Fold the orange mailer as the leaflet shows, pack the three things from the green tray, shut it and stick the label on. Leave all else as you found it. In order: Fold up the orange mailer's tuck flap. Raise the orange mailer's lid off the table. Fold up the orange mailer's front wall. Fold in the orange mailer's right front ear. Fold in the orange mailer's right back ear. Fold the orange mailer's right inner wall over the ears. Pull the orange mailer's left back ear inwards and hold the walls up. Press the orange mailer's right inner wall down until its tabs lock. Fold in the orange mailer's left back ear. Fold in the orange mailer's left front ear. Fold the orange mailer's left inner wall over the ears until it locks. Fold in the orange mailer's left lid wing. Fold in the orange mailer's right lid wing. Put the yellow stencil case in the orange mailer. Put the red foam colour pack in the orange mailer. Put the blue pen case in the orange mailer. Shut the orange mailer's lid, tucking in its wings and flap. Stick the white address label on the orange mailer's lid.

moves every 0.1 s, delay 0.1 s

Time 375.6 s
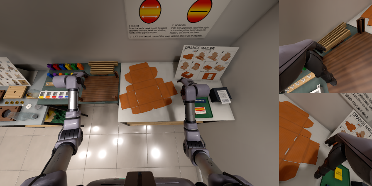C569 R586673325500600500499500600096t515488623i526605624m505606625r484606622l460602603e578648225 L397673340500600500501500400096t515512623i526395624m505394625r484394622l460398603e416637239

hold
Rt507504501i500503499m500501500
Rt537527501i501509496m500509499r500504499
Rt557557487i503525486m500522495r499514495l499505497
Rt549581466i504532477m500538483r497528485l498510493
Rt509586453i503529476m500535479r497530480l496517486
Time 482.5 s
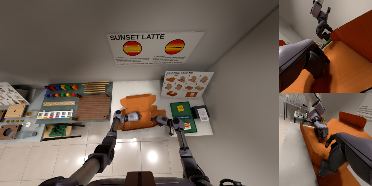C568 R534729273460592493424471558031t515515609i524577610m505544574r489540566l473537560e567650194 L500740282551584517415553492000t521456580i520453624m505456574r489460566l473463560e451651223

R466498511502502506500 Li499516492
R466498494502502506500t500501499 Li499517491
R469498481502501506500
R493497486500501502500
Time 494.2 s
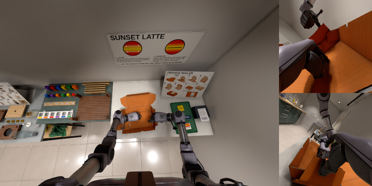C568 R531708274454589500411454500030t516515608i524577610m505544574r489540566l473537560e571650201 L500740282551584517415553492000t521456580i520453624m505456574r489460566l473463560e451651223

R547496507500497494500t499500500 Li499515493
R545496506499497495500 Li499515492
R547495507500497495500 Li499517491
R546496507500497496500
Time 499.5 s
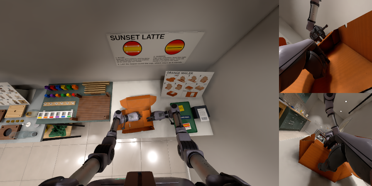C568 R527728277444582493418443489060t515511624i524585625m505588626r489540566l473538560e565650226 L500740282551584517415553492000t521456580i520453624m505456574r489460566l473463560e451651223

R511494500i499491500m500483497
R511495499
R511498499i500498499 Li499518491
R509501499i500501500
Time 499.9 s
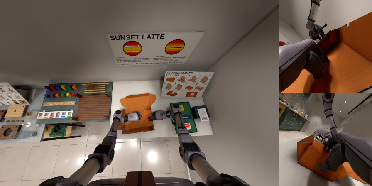C568 R530725278443582493418443489050t515511624i523576625m505577624r489540566l473538560e568650224 L500740282551584517415553492000t521456580i520452625m505456574r489460566l473463560e451651223

R503506498m500494499
R497512497i500503500m500495499
R495515497i500503500m500494500
R497515497i500502500m500492500
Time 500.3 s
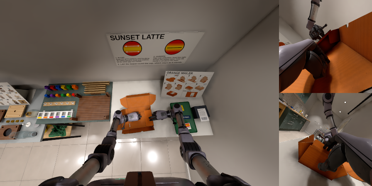C568 R530726278443582493419443489054t515512624i523580625m505581625r489540566l473538560e568650226 L500740282551584517415553492000t521456580i520452625m505456574r489460566l473463560e451651223

R500512497
hold
Rm500486499
Ri500496500m500485498
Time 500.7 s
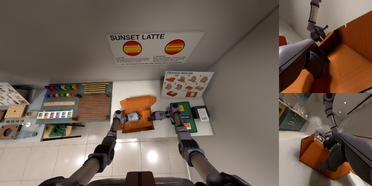C568 R529728277442581493419442489059t515511624i524585625m505586626r489540566l473538560e566649229 L500740282551584517415553492000t521456580i520452625m505456574r489460566l473463560e451651223

Ri500495500 L498513493
Rm500484498 L499502495500498503500
Ri499494500m500483498 L498488497499494503500
L487477494496490500500
Ri499494500m500482498 L477471492493487496500i500501499
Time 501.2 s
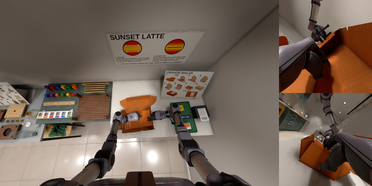C569 R528729273442581493420442489059t515511624i524584625m505586625r489540566l473538560e566650225 L498737276548586519415551485000t521457580i519464619m505456574r489460566l473463560e452652212

Ri499493499m500481497 L472474489491485495500i500494503
Ri499493500 L475477490491484495500i501493504
Rm500481497 L478481491492483496500i501494503
L479483492492483497500i500496502
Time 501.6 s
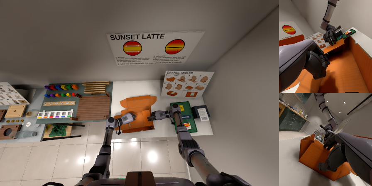C568 R528728277442581493420442489057t515511624i524583625m505585625r489540566l473538560e566649229 L487726278549585518424552461000t521456580i520458623m505456574r489460566l473463560e447651198

Rm500481497 L480484492493483497500i500497501
L481486493493482497500i500497501
Rm500480496 L483488494492482497500i500498501
L485489495491484498500
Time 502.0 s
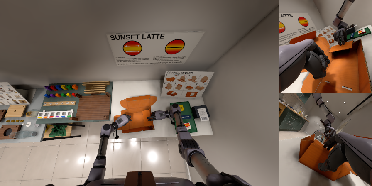C568 R528728277442581493420441489057t515511624i524583626m505584625r489540566l473538560e566649229 L478719275547586521440549437000t521456580i520454624m505456574r489460566l473463560e443649184

L486491495490485499500
Ri499494499m500480496 L487492495489485499500
Rm500479496 L488494495488486499500
L488495496487486500500
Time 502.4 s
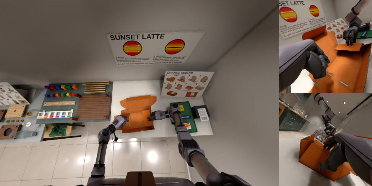C568 R528728277442581493420441489057t515511624i524582625m505584625r489540566l473538560e566649229 L472715273545588517457538418000t521456580i520453625m505456574r489460566l473463560e444645175

L490497496486487501500
Rm500479496 L491497497485488501500
L492498497485489500500
Rm500478496 L491499496485489501500
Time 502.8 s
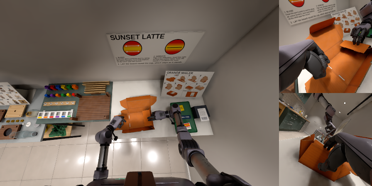C568 R528728277442581493420441489057t515511624i524582625m505584625r489540566l473538560e566649229 L467713271542590506474519405000t521456580i520453625m505456574r489460566l473463560e449644172

L492500496485489501500
Ri499495500 L492500497484489501500
L492500498484490501500
Rm500477495 L493500498484490501500
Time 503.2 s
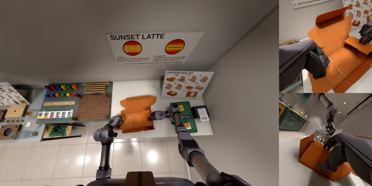C568 R528728277442581493420441489057t515511624i524582625m505584625r489540566l473538560e566649229 L463713269541591492490496401000t521456580i520453625m505456574r489460566l473463560e453644173

L492500497484490500500
L492500497484490500500
Ri499495500 L492501497485490501500
L493501497485491501500
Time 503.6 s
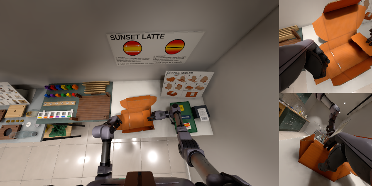C568 R528728277442581493420441489056t515511624i524582625m505583625r489540566l473538560e566649229 L459713268544587478505473404000t521456580i520453625m505456574r489460566l473463560e454646177

Rm500477495 L495500498490494501500
hold
Rm500476495 L501501499499500500500
Ri500495501
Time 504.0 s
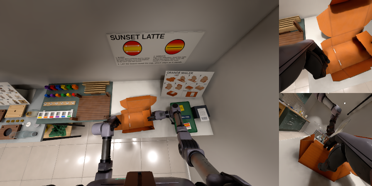C568 R528728277442581493420441489056t515511624i524582625m505583625r489540566l473538560e566649229 L457712267545585471513462408000t521456580i520453625m505456574r489460566l473463560e454647180

hold
Lt500500508i501488503m500499503
Ri500496500 Lt498511530i504461504m500489522r500501511l500501505
Lt496537542i506435494m500456539r499479538l499494526
Lt495566527i507431481m500423529r495432544l493461544
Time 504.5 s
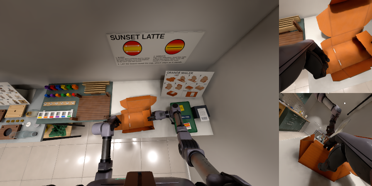C568 R528728277442581493420441489056t515511624i524582626m505583625r489540566l473538560e566649229 L457713267545585471512462408005t520460601i522430629m505451590r489461574l473464564e453647180

Ri500496499m500476494 Lt497570496i505452478m500425506r493416524l483419522
Lr494435499l483421493
Rm500475494 Li501491491m500482492l490454476
Lt500505495r499487492
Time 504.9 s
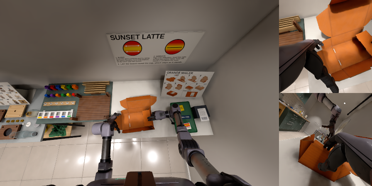C568 R528728277442581493420441489056t515511624i524582625m505583625r489540566l473538560e566649229 L457713267545585471512462408096t516535609i529371608m505370607r482376608l457382590e453647180

Li500498497l499496495
Ri500497500 L500503503
L497510513
L495515522
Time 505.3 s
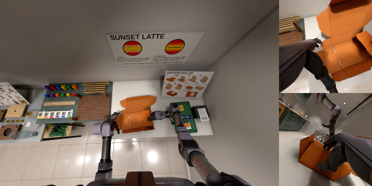C568 R528728277442581493420441489056t515511624i524582625m505583625r489540566l473538560e566649229 L457713267545585471512462408096t516538607i529368605m505367606r481368602l455375582e453647181

L495517525
L498520524
L502522520
L507524515
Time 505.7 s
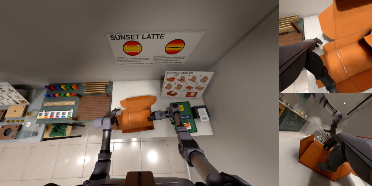C568 R528728277442581493420441489056t515511624i524582625m505583625r489540566l473538560e566649229 L455720278545584470512461409096t516538607i529368604m505366606r481367602l455375581e449650192

Rm500475493 L514524509
L516518500502499499500
Ri500498500 L509507485506498494500
Rm500474493 L502499476509496490500
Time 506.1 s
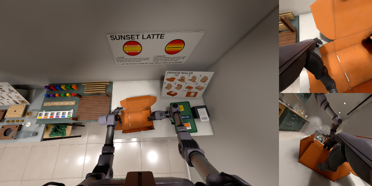C568 R528728277442581493420441489056t515511624i524582625m505583625r489540566l473538560e566649229 L460730282546584471512462408096t516538607i529368604m505366606r481367602l455375581e452651198

L502496477509495488500
Rm500478495 L507496482508495487500
Rm500479495 L510497484507495486500
Ri500501500m500479496 L513497483507495486500
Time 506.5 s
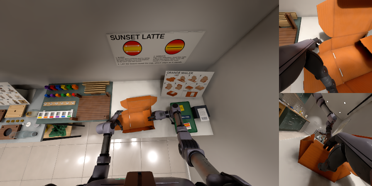C568 R528728278442581493420442489054t515512624i524580625m505580624r489540566l473538560e566649229 L462728273562577486513473405096t516538607i529367604m505366606r481367602l455375581e446648183

Rm500480496 L518497485507495487500
L524497487506495488500i500501501
Rm500480496 L529497491505496491500
Ri500501500m500481497 L529498496505496494500
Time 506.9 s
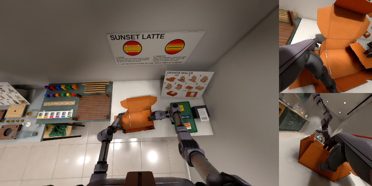C568 R528728278442581493420442489054t515512624i524581625m505580624r489540566l473538560e566649229 L470727268575566497515479403096t516538607i529367604m505366606r481367602l455375581e446647178

L519498503507495496500
Rm500481497 L510498506510494497500
Rm500481497 L505499507511494497500i500501501
Rm500482497 L504500506508494497500
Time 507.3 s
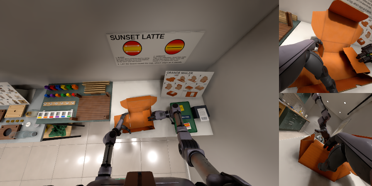C568 R529728278442581493420442489055t515512624i524582625m505580625r489540566l473538560e566649229 L479725270579560512522490403096t516538607i529368604m505366606r481367602l455375581e450646176

L502502504501497498500
R503505497 L501503500496499499500i500499500
R504500498m500483497 L501503498495500499500i500499499m500501500
R506496498m500484497 L501503495496500499500
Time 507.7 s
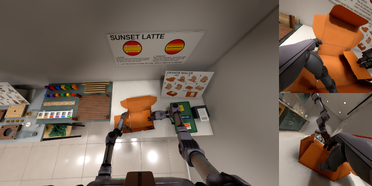C568 R529728278442581493419442489055t515512624i524582625m505580625r489540566l473538560e566649228 L479726272580558517527491404096t516538607i529368605m505366605r481367602l455375581e451646177

R507494499m500488498 L502503494497500499500
R505494499m500494499 L502504490497500499500
R503497499m500499500 L503506482497500499500
R502500499m500502500 L503509477496500499500
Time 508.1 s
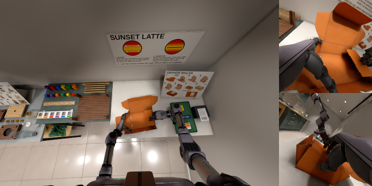C568 R530725277444582493418443490049t515512624i524582625m505568623r489540566l473538560e568650224 L480727269581557514526486405096t516538607i529367604m505365604r481367602l455375581e452645175

Rm500506501 L502512480i500501501m500504503
Rm500507502 L503513488500501500500
Rm500508502 L503513494507501501500m500508506
Rm500507501 L500511498510500502500m500508506
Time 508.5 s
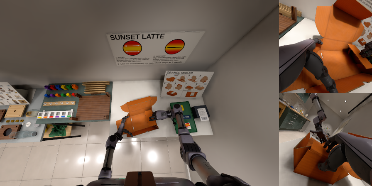C568 R531725277444583493418444490052t515511624i524582625m505574624r489540566l473538560e568650224 L481731262580558513526485405096t516538607i529369605m505362602r481367602l455375581e451644173

Rt499500501m500507501 L499507499t499500500m500509506
Lm500509505
Rm500504500 Lt495499500i500498499m500509505
Rt500501500m500502500 Lt494499500m500510505
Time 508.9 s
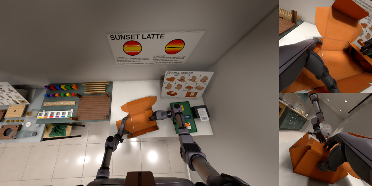C568 R531725277444583493418444490057t515511625i524582625m505583626r489540566l473538560e568650224 L480733262579558518527494404096t519538606i529369605m505364604r481367602l455375581e448645175

Lt494497502
Rt500500499m500501500 L501502500501501500500t495491508
Rt501504500i500498500m500498500l500500499
Rt501507500i500496500m500496500r500501498l500500498
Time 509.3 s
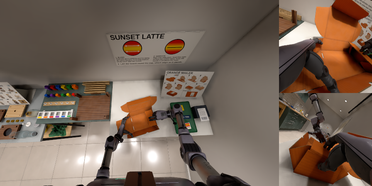C568 R531725277444583493418444490058t515511625i524582625m505584625r489540566l473538560e568650224 L480733262579558518527494404096t519538606i529368605m505364604r481367602l455375581e448645174

Rr500500497l500500497 Lt494492507i500498498
Rt501508499i500496500m500496499r500500497
Rt500506499r500500497l500500498 Lt493493506
Rt500504500i500498500r500500497l500500498
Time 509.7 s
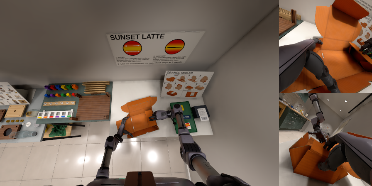C568 R531725277444583493418444490053t515513624i523580625m505582625r489540563l473538557e568650224 L480733261580558517525493404096t520537608i529368605m505364603r481367602l455375581e447645175

Rt500502500i500499500m500499500r500501498l500501498 L502502502502499500500
Rl500501499
Rt501501500m500500501r500500501l500501501
Rr500500502
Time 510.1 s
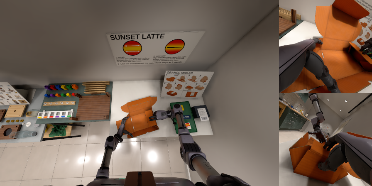C568 R531725277444583493418444490053t514512624i523580625m505581625r488541560l473538555e568650224 L480733261580558517525493404096t520537608i529368605m505364603r481367602l455375581e448645175

Ri500501500r500500502l500500502
Rm500501500r500500502
Rt500501500l500499501 L502502501502499500500
Rr500499502l500499501 L503500501500499499500
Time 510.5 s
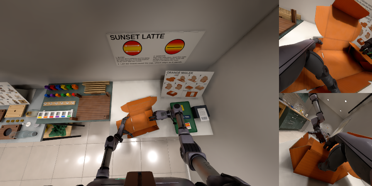C568 R531725277444583493418444490054t515512624i524581625m505582625r489541563l473538557e568650224 L480733261580558517525493404096t520537608i529368605m505364603r481367602l455375581e448645174

L503499501498499499500
Rl500500501 L503498501497499499500
L502498501497499499500
Lt498495504
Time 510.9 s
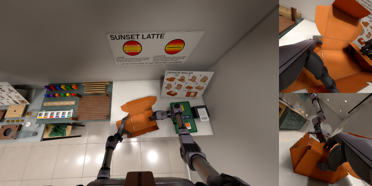C568 R531725277444583493418444490054t515512624i524581625m505582625r489540564l473538558e568650224 L480732262580558515526488404096t515535611i529369605m505364603r481367602l455375581e449645174

Lm500511506
Lt500495504
Lt499495504
Lt498495504
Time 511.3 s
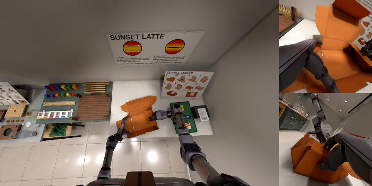C568 R531725277444583493418444490055t515512624i524581625m505582625r489540564l473538558e568650224 L480732262580558514526487404096t516531614i529369605m505364603r481367602l455375581e450645174

Lt497496502m500510505
Rt500501500 Lt499492504m500508505
Lt501481507
Lt502478507
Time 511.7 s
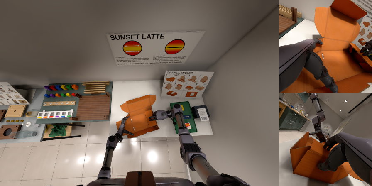C568 R531725277444583493418444490055t515512624i524581625m505582625r489540564l473538558e568650224 L480732262580558515527488404096t515518621i529369606m505365604r481367602l455375581e450645174

Lt503469506i500498498
Lt505459503i500498498
Lt505458501
Li500497498
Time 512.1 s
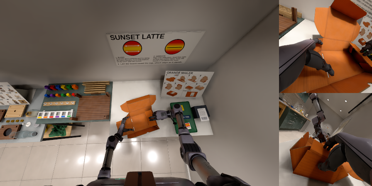C568 R531725277444583493418444490055t515512624i524581625m505582625r489540564l473538558e568650224 L480732262580558515527488404096t519481627i529369606m505365604r481367602l455375581e450645174

Lt502486499i500497498
Lt501493499i500498498
Lt501495499i499498498
Lt500497499i499498498m500507504
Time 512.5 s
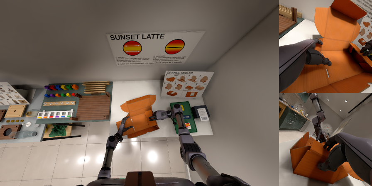C568 R531725277444583493418444490055t515512624i524581625m505582625r489540564l473538558e568650224 L480732262580558515527488404076t522458626i529369606m505365604r481367602l455375581e450645174

Lt500501500i499497498
R499501499 L501500501i500499499m500504503
R496501498 L499500506t500501500i499500500m500501500
R494501496500501500500 L497500511m500500501
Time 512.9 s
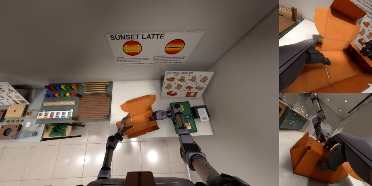C568 R531725277445583493418444490055t515511624i524581625m505582625r489540564l473538558e568650224 L480732262580558515527488404077t522459626i529369606m505365604r481367602l455375581e450645174

R493501496 L496500513t500500501i500499499m500500501
R493501496r500500501 L496499513t500501501m500500501
R493501496i500499500 L496499513t500502501m500501500
R493501496 L496499512t500505501
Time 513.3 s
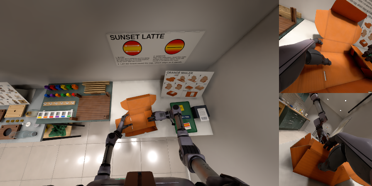C568 R528725276444583494418444491056t515511624i524581625m505583625r489540565l473538558e566651221 L478732268580558515527487404078t522459626i529369605m505364604r481367602l455375581e449647178

R493501496 L496499513t497510500i500499499m500502501
R495500497 L495493510t495517500m500503502
R497500498 L495480503t495517498i500498499
Ri500501500 L494471497499501501500t497519498m500503502
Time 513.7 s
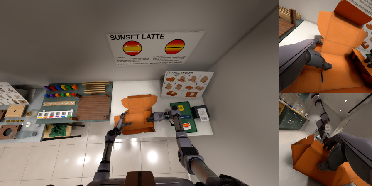C568 R525725274444583494418444490055t515512624i524581625m505583625r489540565l473538558e565651220 L477729272580558515526487404090t518472627i529369605m505365604r481367602l455375581e448647180

R500502499t500499500i500502500r500500501l500500501 L490469498497503504500t498517498i500497498
L486474502495506507500t499517499m500504502
L484483504493508510500t500518499i500496497
R504501501m500497500 L482490504492509512500t500522496i500500499m500501500
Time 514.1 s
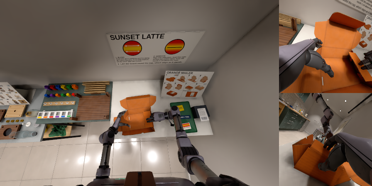C568 R525725274444583493418444490057t515512624i524583625m505584625r489540566l473538559e565651220 L471717272575566503520482404096t515497626i529366604m505368606r481367602l455375581e449645174

R514500503500502499500 L482494505491509512500t500525492i500501500m500499499
R519500504500503499500m500496500 L482495506491509513500t499525491i500501501m500498499
R517500503 L483495506491510513500t500523487
R513500502500501500500m500496500 L486496505492508510500t500517487
